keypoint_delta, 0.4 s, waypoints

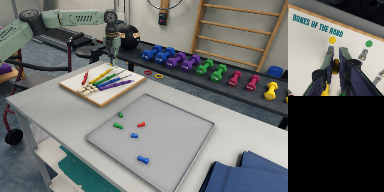R -159 440 1004, 0 100 -1, 96 0 -28, 10. Base. Camera 511, 3 55 83, 100 -5 0

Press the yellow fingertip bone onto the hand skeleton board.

R495509514509500497491500504 B500500500
